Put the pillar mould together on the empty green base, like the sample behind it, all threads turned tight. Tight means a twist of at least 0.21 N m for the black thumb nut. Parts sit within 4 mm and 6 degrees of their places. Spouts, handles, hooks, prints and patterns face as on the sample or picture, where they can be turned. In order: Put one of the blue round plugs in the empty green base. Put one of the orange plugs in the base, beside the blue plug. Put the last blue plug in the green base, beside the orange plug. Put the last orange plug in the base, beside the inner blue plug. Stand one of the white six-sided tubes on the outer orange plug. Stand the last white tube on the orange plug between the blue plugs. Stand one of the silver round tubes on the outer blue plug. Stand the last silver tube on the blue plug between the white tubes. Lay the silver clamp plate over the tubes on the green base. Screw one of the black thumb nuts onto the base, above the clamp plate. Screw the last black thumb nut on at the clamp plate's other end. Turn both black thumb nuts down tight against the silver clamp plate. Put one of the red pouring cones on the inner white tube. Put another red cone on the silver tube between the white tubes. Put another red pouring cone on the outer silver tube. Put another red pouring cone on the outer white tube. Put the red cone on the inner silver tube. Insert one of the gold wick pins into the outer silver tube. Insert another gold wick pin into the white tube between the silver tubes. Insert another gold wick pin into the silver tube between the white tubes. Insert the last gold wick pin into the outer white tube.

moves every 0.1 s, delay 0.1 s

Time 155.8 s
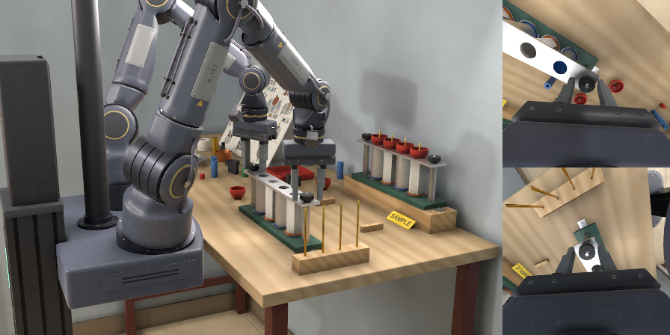C515 R530604582500600500400500493044e487496539 L501604646500600500423500564043e440499661

hold
R499499500 L499498499
R499496500 L499496499
R499488499 L499489500500499500500
R499479498 L498482502500498500518
R500470495500499500500 L497475506500496499500
R503464489500498500500 L494473511500493499500
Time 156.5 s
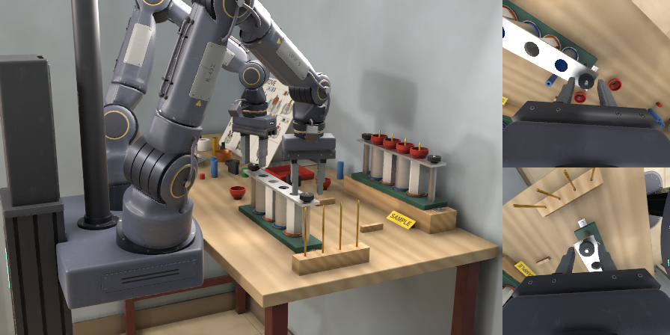C515 R530598582500600501400500493044e483494535 L501599647500600500422500563043e435497661

R506468477500496500500 L491480517500488500500
R510476466499494500500 L489491523500485501500
R513486457499492500500 L488505526500483500500
R515491454500492500500 L487517528500481500500
R512495459500493500500 L486529527500482500500
